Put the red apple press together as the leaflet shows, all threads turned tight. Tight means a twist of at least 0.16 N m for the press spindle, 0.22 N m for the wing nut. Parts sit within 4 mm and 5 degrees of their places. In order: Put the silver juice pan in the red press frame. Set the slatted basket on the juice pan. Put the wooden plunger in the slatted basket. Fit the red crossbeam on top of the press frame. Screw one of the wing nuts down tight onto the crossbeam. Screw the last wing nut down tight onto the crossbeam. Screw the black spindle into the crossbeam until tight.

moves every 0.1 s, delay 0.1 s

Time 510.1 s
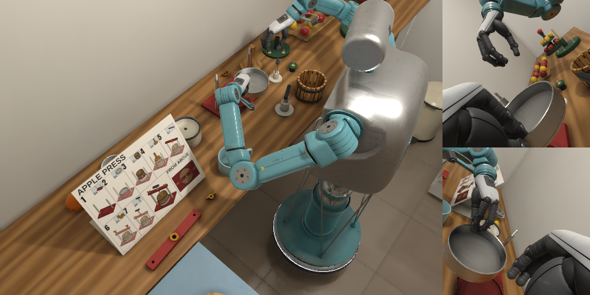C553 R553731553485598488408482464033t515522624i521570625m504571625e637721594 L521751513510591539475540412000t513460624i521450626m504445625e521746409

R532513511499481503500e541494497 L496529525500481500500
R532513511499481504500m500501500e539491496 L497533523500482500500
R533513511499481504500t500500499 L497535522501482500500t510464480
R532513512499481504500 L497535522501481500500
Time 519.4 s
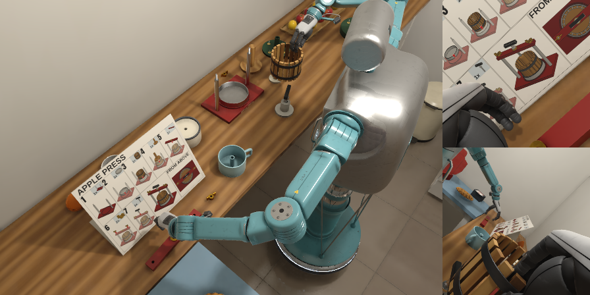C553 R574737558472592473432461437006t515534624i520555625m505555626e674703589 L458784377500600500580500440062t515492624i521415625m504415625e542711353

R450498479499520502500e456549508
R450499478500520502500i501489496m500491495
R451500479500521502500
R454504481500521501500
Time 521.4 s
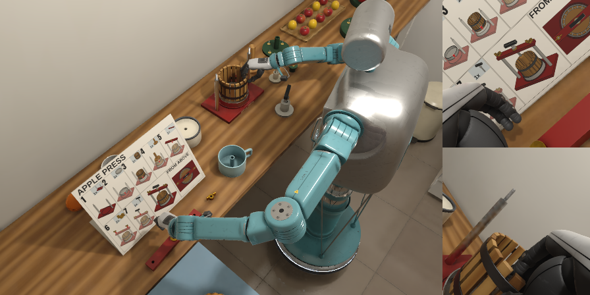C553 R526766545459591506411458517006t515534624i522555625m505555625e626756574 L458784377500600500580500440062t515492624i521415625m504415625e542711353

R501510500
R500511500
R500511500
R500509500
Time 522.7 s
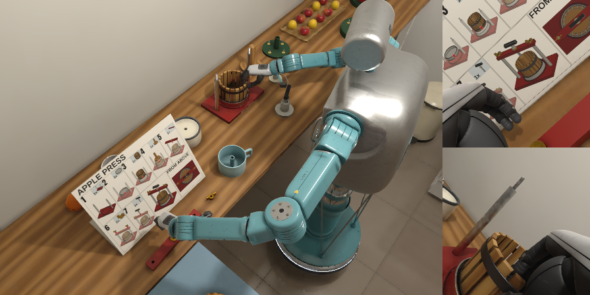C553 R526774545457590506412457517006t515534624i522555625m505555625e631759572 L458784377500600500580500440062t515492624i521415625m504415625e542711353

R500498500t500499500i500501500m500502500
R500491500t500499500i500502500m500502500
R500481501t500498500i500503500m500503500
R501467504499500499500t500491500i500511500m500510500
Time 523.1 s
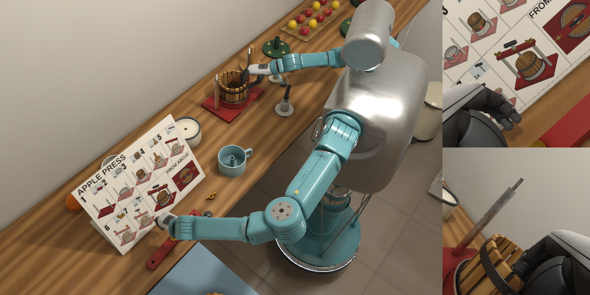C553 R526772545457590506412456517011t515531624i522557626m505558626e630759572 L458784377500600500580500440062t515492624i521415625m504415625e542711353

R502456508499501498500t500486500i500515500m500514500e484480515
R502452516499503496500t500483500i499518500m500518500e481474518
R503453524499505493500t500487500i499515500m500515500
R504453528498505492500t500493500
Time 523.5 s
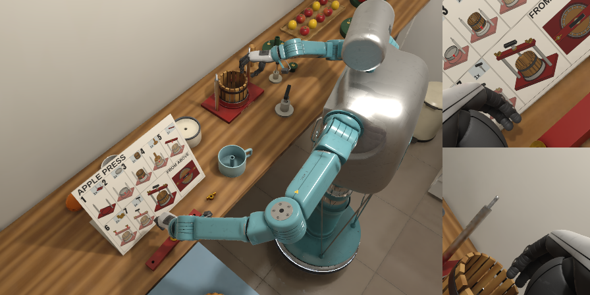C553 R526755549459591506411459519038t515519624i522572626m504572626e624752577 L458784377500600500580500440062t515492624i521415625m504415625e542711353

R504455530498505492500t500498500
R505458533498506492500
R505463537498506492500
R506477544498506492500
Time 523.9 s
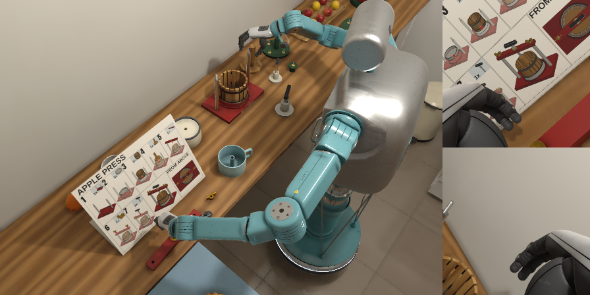C553 R528737561471595506409470527054t515512624i521581626m504581626e617739583 L458784377500600500580500440062t515492624i521415625m504415625e542711353

R508493549498506492500
R508511550498506492500
R507523547498506493500
R506532543497506493500
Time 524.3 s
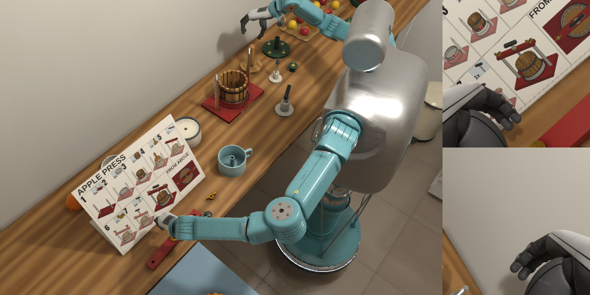C553 R531733581483598505408482536054t515512624i521581626m504581626e618732587 L458784377500600500580500440062t515492624i521415625m504415625e542711353

R506536540497506493500
R505538536498506493500
R504539530498506493500
R503534519498504495500
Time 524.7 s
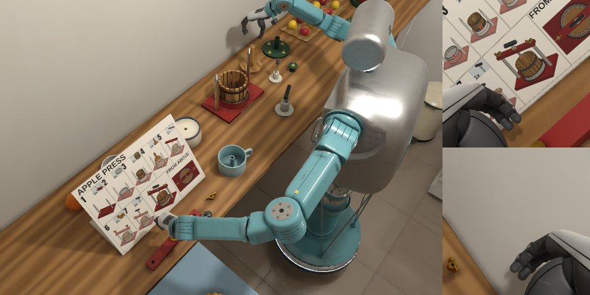C553 R533747598494600502410494544054t515512624i521581626m504581626e623734588 L458784377500600500580500440062t515492624i521415625m504415625e542711353

R501525508499503497500
R500514501500502498500
hold
R500500500500500500500
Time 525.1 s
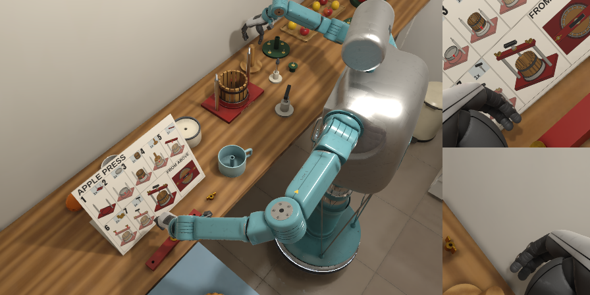C553 R534758603500600500413500549054t515512624i521581626m504581626e623736587 L458784377500600500580500440062t515492624i521415625m504415625e542711353

hold
hold
R500506500t500506500i500495500m500494500
R500512500
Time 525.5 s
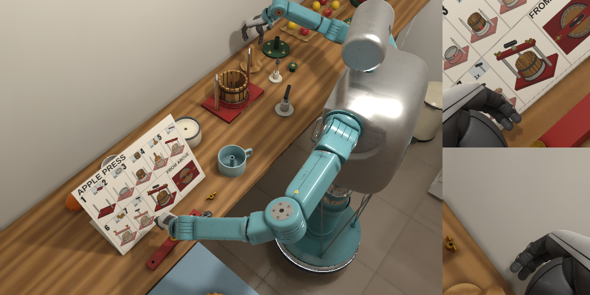C553 R534758603500600500413500549054t515512624i521581626m504581626e623736587 L458784377500600500580500440062t515492624i521415625m504415625e542711353

R500517500499500500500t500506500i500495500m500494500
R500519499t500504500i500494500m500494500
R500519499t500504500i500494500m500494500
R500517500i500494500m500494500e504504499
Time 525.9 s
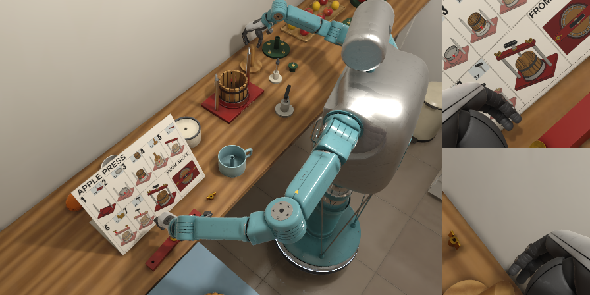C553 R534765603500600499413500549041t515519624i521575626m505574626e624739586 L458784377500600500580500440062t515492624i521415625m504415625e542711353

R500513500t500504500i500494500m500494500e503502500
R500509500t500504500i500494500m500494500
R500505500t500504500i500494499m500499499
Rt500504500i500494499
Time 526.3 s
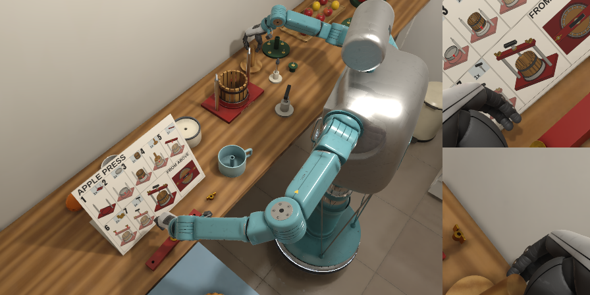C553 R534770603500600499413500549029t515523624i521568626m505566626e626740585 L458784377500600500580500440062t515492624i521415625m504415625e542711353

Rt500505499i500496499m500497499
Rt501516496i499489497m500493498
Rt502520494i499487496m500492498
hold
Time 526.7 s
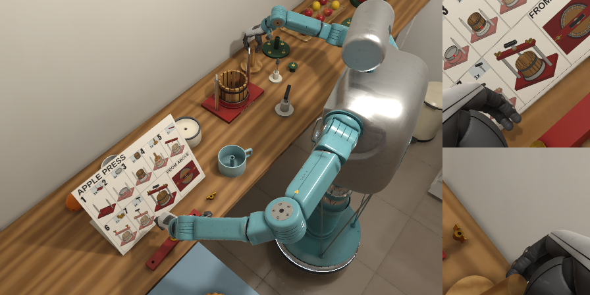C553 R534771603500600499413500549026t515524624i521565625m504565625e626741585 L458784377500600500580500440062t515492624i521415625m504415625e542711353

Rt502520494i499486496m500492498
Rt502521494
Ri499485495
Rt502522493i500485495
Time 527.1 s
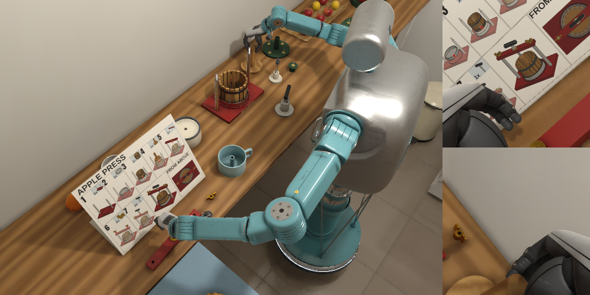C553 R534771603500600499413500549025t515525624i521565625m504564625e626741585 L458784377500600500580500440062t515492624i521415625m504415625e542711353

Rt502523493
R499495500t502524493
R499485500i499484495m501492497
R495472501t502526491i499483494m501491496
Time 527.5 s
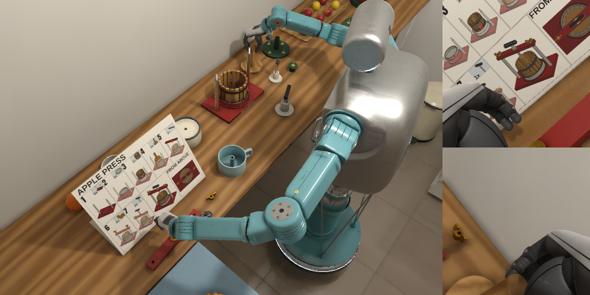C553 R534770603500600499413500549024t515525624i522564625m504564625e626740585 L458784377500600500580500440062t515492624i521415625m504415625e542711353

R489459503500499500500t502528490i498482493m500490496
R482451505
R478449506500499500500i498481493
R475452501t503527491
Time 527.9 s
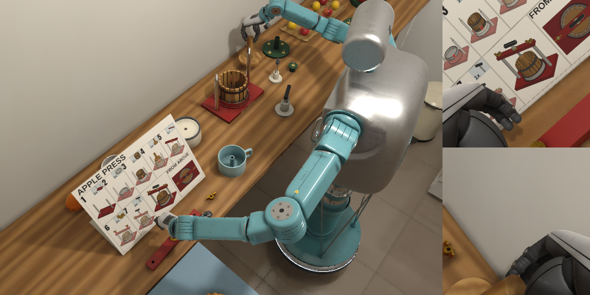C553 R530755604500600499412500548024t515526624i521565625m503563625e618734586 L458784377500600500580500440062t515492624i521415625m504415625e542711353

R473455492501499500500
R471463479501499500500
R471475466500498500500
R473487457
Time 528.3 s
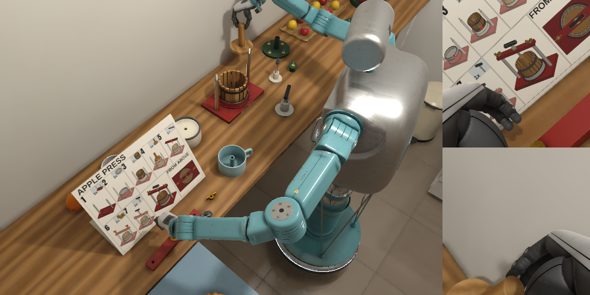C553 R519737601500600500411500547024t515526624i521565625m503563625e604722583 L458784377500600500580500440062t515492624i521415625m504415625e542711353

R476495452
R478498449501499501500
R481499448e481500484
R488498447500499500500e484500485
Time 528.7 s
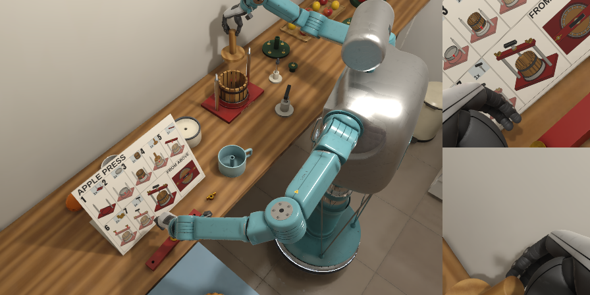C553 R509733581500600500411500545024t515526624i521565625m503563625e593721575 L458784377500600500580500440062t515492624i521415625m504415625e542711353

R497496447499499500500
R506497447499499500500
R512501450
R512508462500499500500
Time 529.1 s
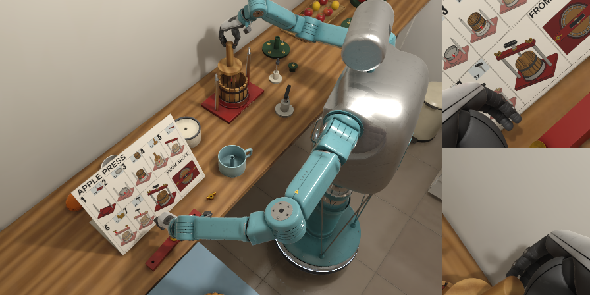C553 R507732558500600500410500544024t515526624i521565625m503563625e588722569 L458784377500600500580500440062t515492624i521415625m504415625e542711353

R507516480
R503516493499499499500
R501509499
hold
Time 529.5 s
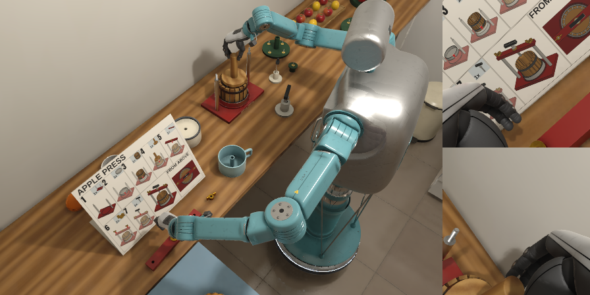C553 R511737548500600500410500543024t515526624i521565625m503563625e588728567 L458784377500600500580500440062t515492624i521415625m504415625e542711353

hold
R499495501500500501500
R498492502501500502500
R498494501501500502500
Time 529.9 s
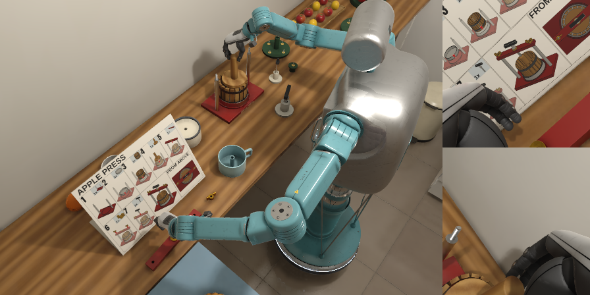C553 R511737548500600499410500543024t515526624i521565625m503563625e588728567 L458784377500600500580500440062t515492624i521415625m504415625e542711353

hold
R500499500
hold
hold
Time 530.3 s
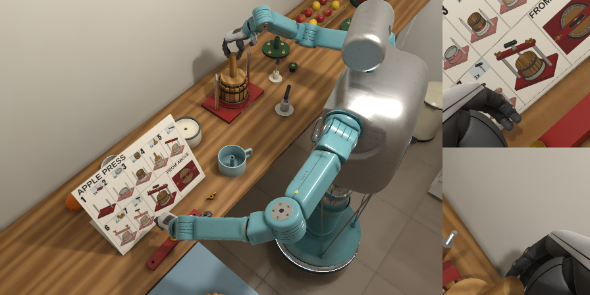C553 R510736548498600500410498543024t515526624i521565625m503563625e588727568 L458784377500600500580500440062t515492624i521415625m504415625e542711353

R501505500
R501511500
R501517500
R501523500
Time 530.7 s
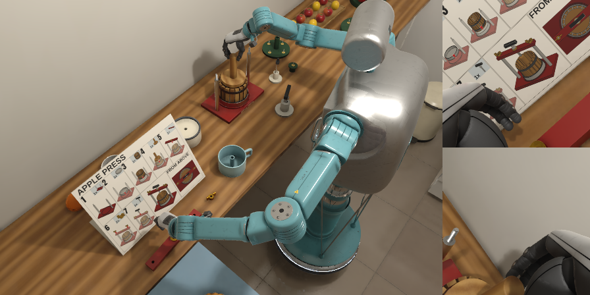C553 R511738548498600500410498543024t515526624i521565625m503563625e589729568 L458784377500600500580500440062t515492624i521415625m504415625e542711353

R500532500
R500539500
R500540500m502490495e513519501
R500536500
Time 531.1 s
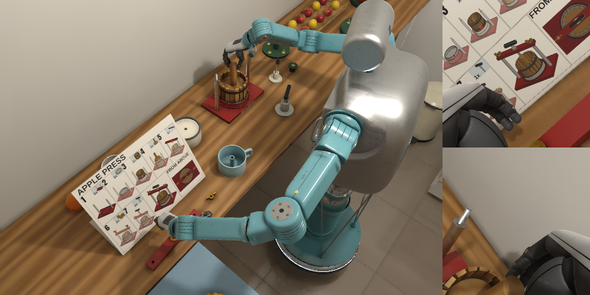C553 R511751548498600500410498543024t515526624i521565625m503563625e592736568 L458784377500600500580500440062t515492624i521415625m504415625e542711353

R500525500
R500515500
R500506500
hold
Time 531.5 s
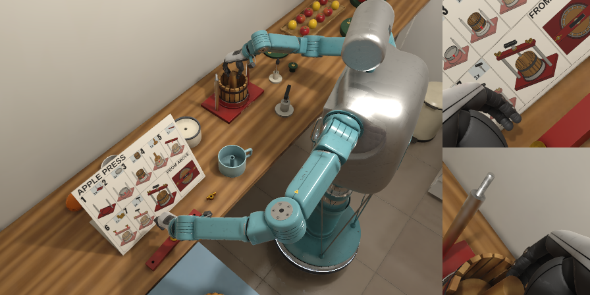C553 R511763548498600500410498543024t515525624i521565625m504563625e596741568 L458784377500600500580500440062t515492624i521415625m504415625e542711353

hold
Rt502521494i499486496m500492497 L500505500t500496500i500503500m500503500
Rt501507499i500495499m500497499 L500511500t500494500i500505500m500505500
R500499500t500499500i500501500m500501500 L500516500i500505500m500505500
